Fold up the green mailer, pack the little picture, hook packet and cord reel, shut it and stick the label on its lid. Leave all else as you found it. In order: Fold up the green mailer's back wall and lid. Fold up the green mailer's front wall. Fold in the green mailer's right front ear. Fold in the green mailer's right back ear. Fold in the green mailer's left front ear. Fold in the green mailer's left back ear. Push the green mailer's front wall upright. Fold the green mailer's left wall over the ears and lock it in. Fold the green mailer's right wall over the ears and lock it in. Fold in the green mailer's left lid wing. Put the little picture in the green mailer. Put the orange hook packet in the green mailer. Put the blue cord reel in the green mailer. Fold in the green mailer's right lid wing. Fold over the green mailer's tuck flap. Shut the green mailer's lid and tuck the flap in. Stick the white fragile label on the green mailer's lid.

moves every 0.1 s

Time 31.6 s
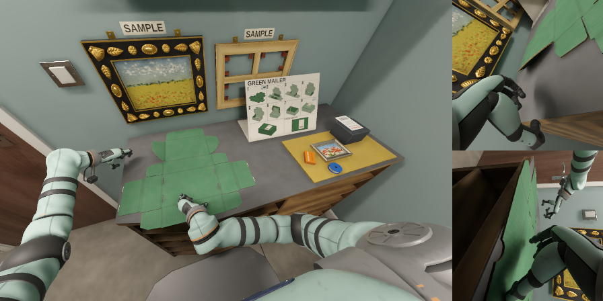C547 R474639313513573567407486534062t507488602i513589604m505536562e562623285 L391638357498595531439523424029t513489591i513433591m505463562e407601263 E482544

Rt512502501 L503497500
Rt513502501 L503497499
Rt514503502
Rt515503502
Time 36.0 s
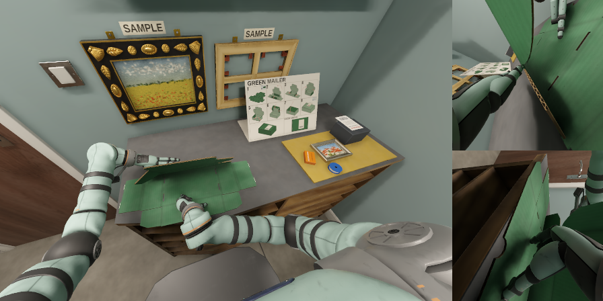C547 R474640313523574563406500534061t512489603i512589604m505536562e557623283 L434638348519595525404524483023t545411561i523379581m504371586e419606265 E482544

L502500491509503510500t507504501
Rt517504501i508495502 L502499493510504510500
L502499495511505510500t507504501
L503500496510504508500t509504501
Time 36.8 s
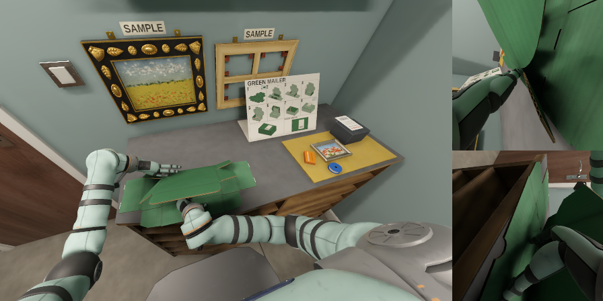C547 R474641314523574564406500534061t512489603i513588604m505536562e557623284 L434637344504589545400507496022t536410562i523379581m504371586e420613257 E482544

Lt520507501
Lt521508501
Ri508497502 Lt521508500
Lt522509500
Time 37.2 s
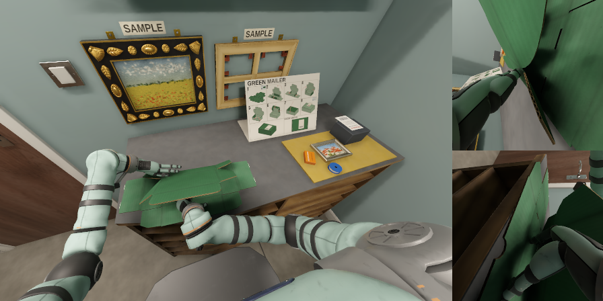C547 R474640314523574564406500534061t512489603i513588604m505536562e557623284 L435637344504589545400507495023t537411562i523379581m504371586e420613257 E482544

Lt523510500
Rt518505501 Lt524510499
Lt525511499
Rt518505500 Lt525510499
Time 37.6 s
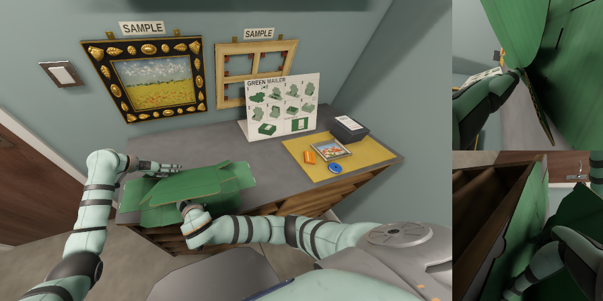C547 R474640313523574563406500534061t512489603i513589604m505536562e557623283 L435637344504589545400507495025t539413562i523379581m504371586e420613257 E482544

L500502499t519506500
L498500502499500501500t520507500
L496497506496498499500t514504501
Rt520505500 L494495512493497497500t511503501
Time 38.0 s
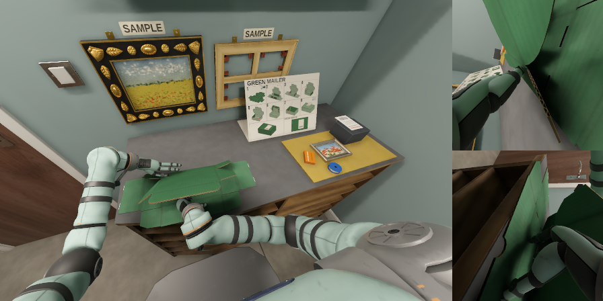C547 R474640314523574564406500534061t512490603i513589604m505536562e557623284 L434637346504591541401508493026t546414561i523379581m504371586e419611259 E482544

Rt519505500 L493494518491497496500t507502501
L493498523490496494500t501500500
R501506499i507495502 L493502524490496493500t498499500
R501497499e499498502 L490504521492497496500t497499500
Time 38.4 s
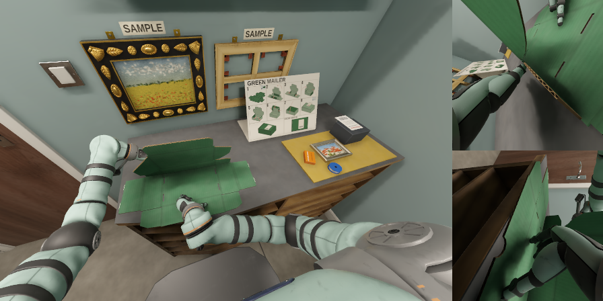C547 R474640314522574564406500534061t513490603i514589604m505536562e557623284 L431637355511596527402515486027t551415562i523379581m504371586e419599272 E482544

R501487499498501500500t512509502i504495502 L486505515494497499500t495498500
R504484493493506507500t499510499i498493500 L472500504495495501500t495498500
R508487487487513514500t489511495i494492492 L457494493494493504500t498498500
R510490484484516517500t489510489i495491489 L450491486493492506500t501499500
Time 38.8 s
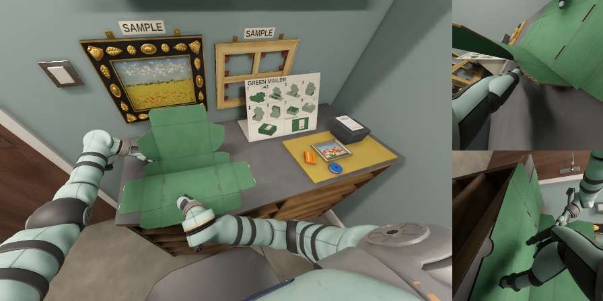C547 R476636310520583553410495542045t519500603i515579605m505536562e557625277 L419638356509598518403513477025t546413562i523379581m504371586e415587278 E482544

R510492484484516518500t494511487i498490486 L449491483493492506500t500499500
R511494485484515518500t499509495i500494497e505508471 L451491483493492506500
R511494486483515517500t500512499i501487498m500500498e505506471 L454491482492491506500
R511495487484514516500t500498499i500498497m501500500 L467489475493492505500t501501500
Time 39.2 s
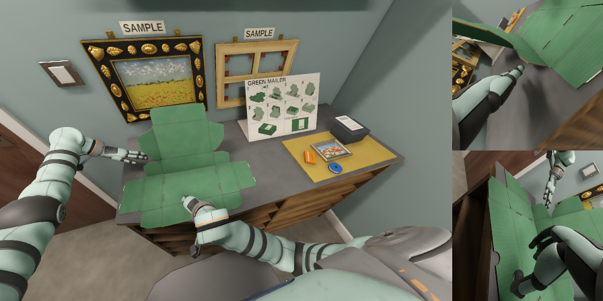C547 R480633303505596526425486565027t513512594i513567596m505536562e559629263 L396634349499600508407502464024t547412562i523379581m504371586e406582276 E482544

R510496487487512514500t499501498i500500499e508502480 L483487467494493505500
R508497489490510511500t500496497i500505498m500500501e510501493 L493487460494493505500t500500501
R505497494494505506500t500499498i500502499e506500500 L502485454493492505500
L506487458493493504500
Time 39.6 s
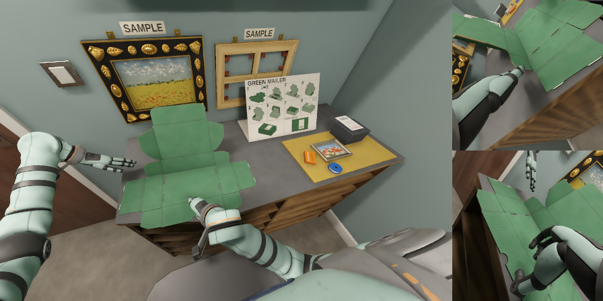C547 R482632299492599511437486577027t513512592i513567593m505536562e562630258 L391629335492600499411492456025t547413562i523379581m504371586e399597260 E482544

L506493476
L504498493
hold
hold
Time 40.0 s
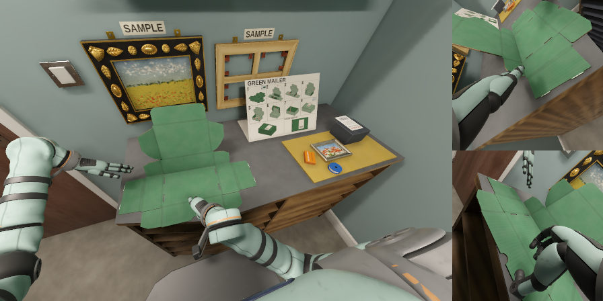C547 R482632299491599511437486577028t513511591i513567592m505536562e562630258 L392627327489599494413488452025t546413563i523379581m504371586e397599255 E482544

hold
hold
R502498498 L501498498
R502498498 L501498498
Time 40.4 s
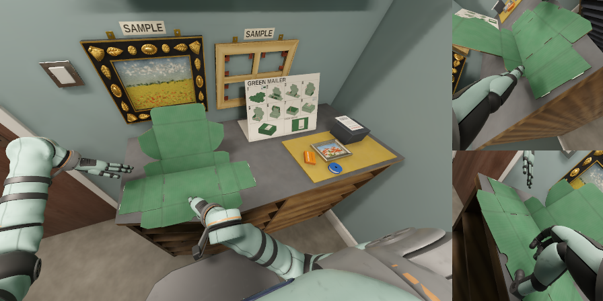C547 R483632299491599511437486577028t513511591i513567592m505536562e562630258 L392627327490599494413488452025t546413563i523379581m504371586e397599254 E482544

hold
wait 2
Lt506504502i498503504m500503503
R501499499 Lt518523514i495511512m499528518
Lt515548529i492521518m500571513
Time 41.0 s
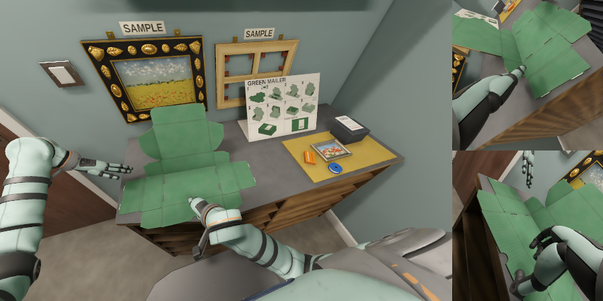C547 R483632298491599511437486577028t513511591i513567592m505536562e562630258 L393627326490599494413488452025t552417566i521382585m503377592e397599254 E482544

Lt492570538i492528519m501586480
Lt454579529i495522513m502563460
Lt455557516m502526462
Lt464533502i499505502
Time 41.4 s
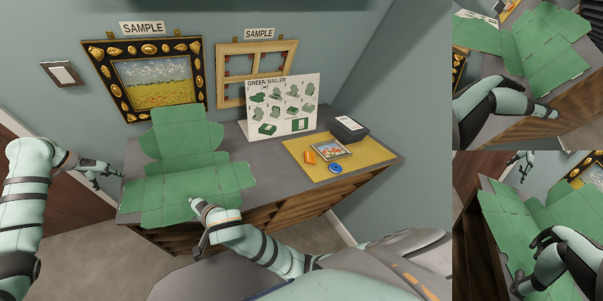C547 R483632298491599511437486577028t513511591i513567592m505536562e562630258 L393627326490599494413488452041t539488605i513408603m505462572e397599254 E482544

Lt485514497
R501500500 L503498499t493506498
R502509503500501500500 L522496494502500500500t497503499
R502519507501502500500e516497514 L546494489505499500500
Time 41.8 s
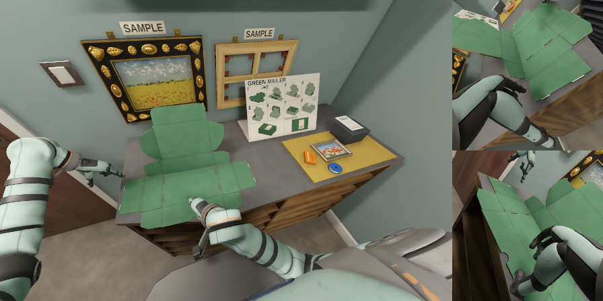C547 R483634299492599511438486577028t513511591i513567592m505536562e564629258 L396627326490599495413489452061t514510603i513411604m506463563e398601252 E482544

R502516506e514497514 L559493486507499499500t499500500
R503506502500501501500e506499506 L562492486507499499500
L561495490506499499500
L561499497506499498500e529521497
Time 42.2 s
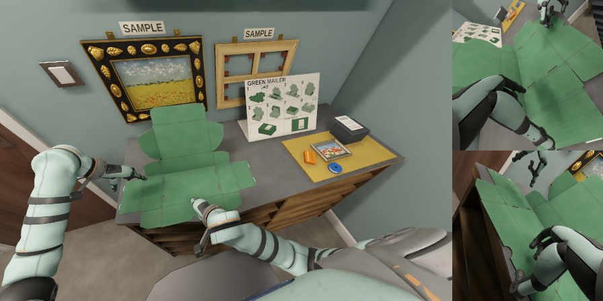C547 R483638301491599511439486578028t513511591i513567592m505536562e567629262 L422624321489599505414493450061t513511603i513411604m506463563e405612245 E482544

R500498500 L559505508507499498500e538519504
L555512519507499498500e542515510
L551518527505500499500e533507514
L546523530e519499517
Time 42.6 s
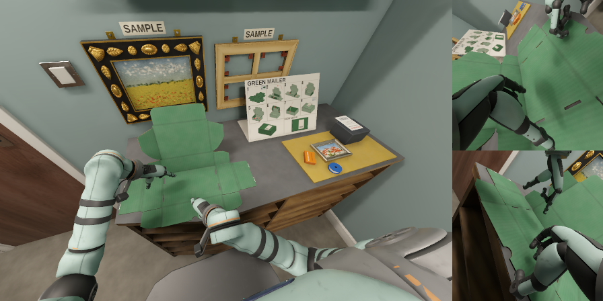C547 R483638301491599511439486578028t513511591i513567592m505536562e567629262 L446630329491599514414500448061t513511603i513411604m506463563e421618249 E482544

R500505500 L532521525e506494515
R499512501 L517518517e503496509
R499511501 L506520509e502500501
R500506501 L501524502e495501496
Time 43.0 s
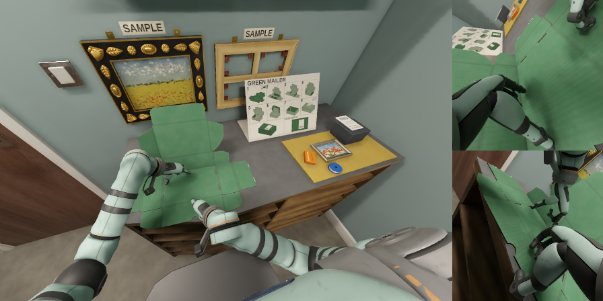C547 R483642301491599511439486578028t513511591i513567592m505536562e569628263 L455640337491599514414500448061t513511603i513411604m506463563e423616253 E482544

R500501503 L500517499501500500500e492500495
R498501506t499500500 Le496501496
R497501511t499499500 L496514501i504500500
R496501514 Lt505497502i505500501
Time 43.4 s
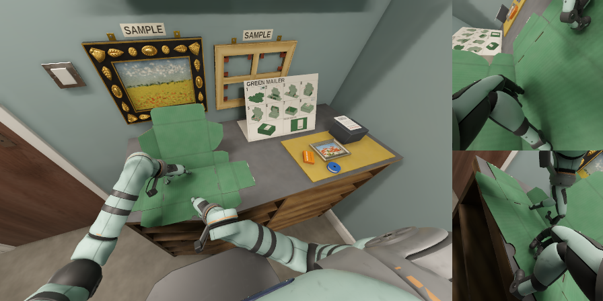C547 R482643304491599512439485578028t513511591i513567592m505536562e567628267 L455641339491598516415500448063t509513602i509411603m506463563e420616255 E482544

R497500512 Lt506496502i506500501
R498500508 Lt507496502i507501501
R498499507t497503499 Lt508496502
R498498506t496504499 Lt508495502i507502501
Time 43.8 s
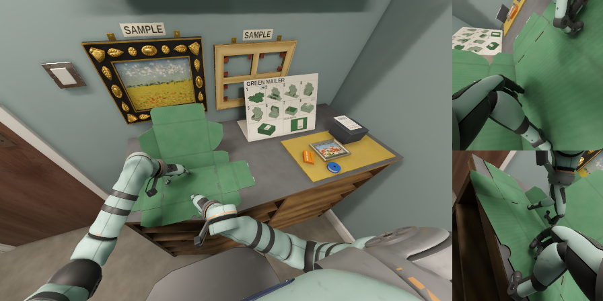C547 R481642307491599511439486578032t516507592i513567592m505536562e566628268 L455641339491598516415501448063t509512602i510410603m506463563e420616255 E482544

R498495506t496506498 Lt509495502i508502502
R498492507t495507497
R497486509t495508497e494498510 Lt509494502i508503502
R496480512t495508496e491498514 Lt510493503
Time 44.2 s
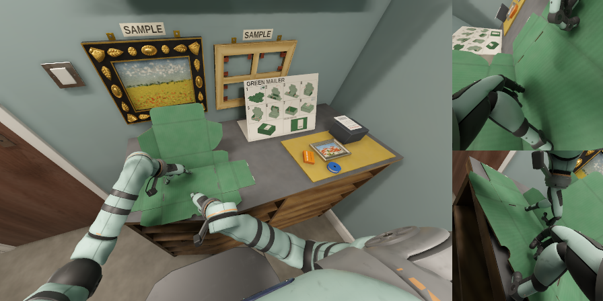C547 R481639307491599511439486578032t514507592i513567592m505536562e565628269 L455641339490598516415500448064t510513602i512409603m506463563e420615256 E482544

R495477517t495509496e489496519 Li507505502
R494477519t495509495e489494524 Lt511492503i507506503
R496484513t501500500e493495518 Lt511492503i507507503
Rt503496502 Lt511491503
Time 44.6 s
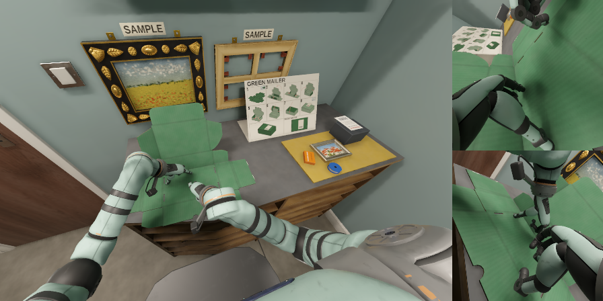C547 R480630312491599511439486578023t510516589i513567592m505536562e562626276 L455641339491598516415500448064t512513602i514408603m506463563e420615254 E482544

Rt503495502 Li506508503
Lt511490503
R499499501 Li505509503
Li505510503
Lt511489503
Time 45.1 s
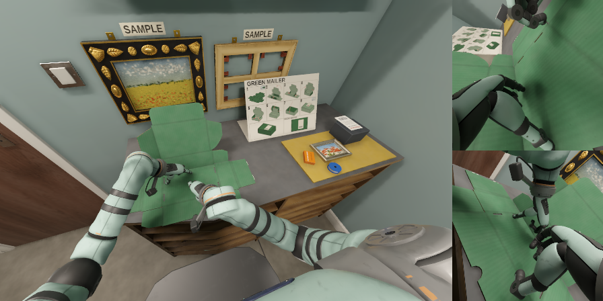C547 R480630313491599511439485578028t513511591i513567592m505536562e561626276 L455641339491598516415500448065t512513602i513408602m506463563e420615255 E482544

R498499502 Li505511503
R497499503 Lt512488504i505512504
Li505514504
Lt512487504i504516505
Lt512486504i504518505
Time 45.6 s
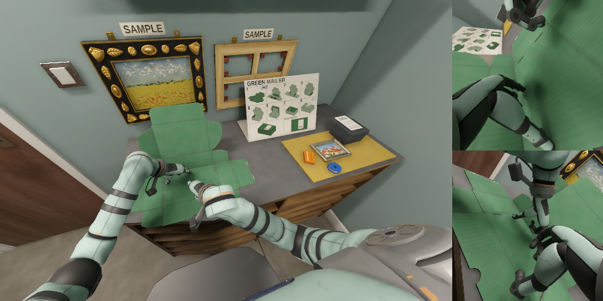C547 R479630313491599511439485578028t513511591i513567592m505536562e561626277 L455641339491598516414501448065t512513602i513408603m506463563e420615255 E482544

hold
Lt512485504
hold
Lt512484504
Lt513484504
Lt513483504
R500500500
R502503489503498502500 Lt513482504
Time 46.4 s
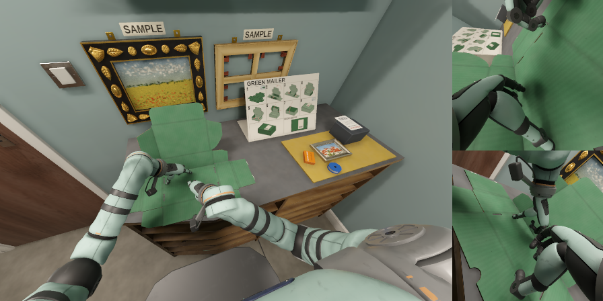C547 R480630312491599512439485578028t513511591i513567592m505536562e561626277 L455641339491598516414501448064t512513602i513408603m506463563e420615255 E482544

R504507475506496505500
R505515474508496507500 L498515497t513481504
R504522481508496507500e536495496
R502522490505497504500e525495501
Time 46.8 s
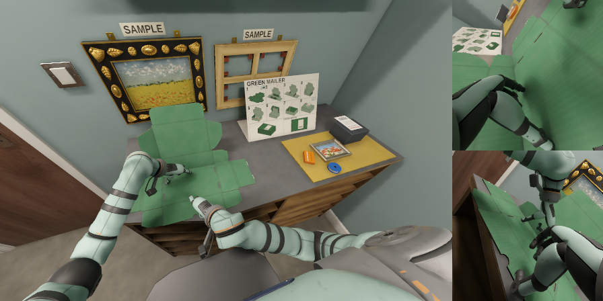C547 R481638303481595523437470571028t513511591i513567592m505536562e574626273 L455641339491598516414500449064t512513602i513408603m506463563e420615255 E482544

R500517499 Lt514481504
R498510503
R498505503 Lt514480504
R499502505
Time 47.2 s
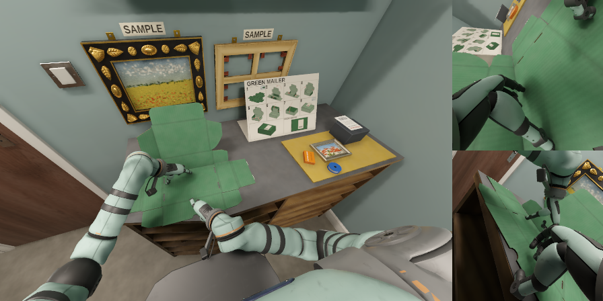C547 R481641303480595523436470571028t513511591i513567592m505536562e577625274 L455641339491598516414500448064t512512603i513408603m506463563e420615255 E482544

R498502507 Li504518505
R497502509 Lt514480504
R497502511
R498501509 Lt515479504
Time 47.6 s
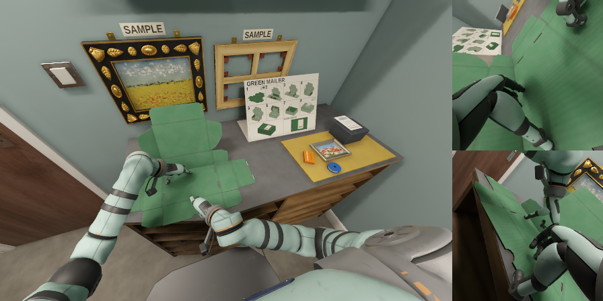C547 R480641306480595523436470571030t515509591i513567592m505536562e576624276 L455641339491598516414500449063t511512603i513409603m506463563e420615255 E482544

R498501507 Li504517504
R498500505
R498498505t497503499
R498497505t496503499 Lt516479504
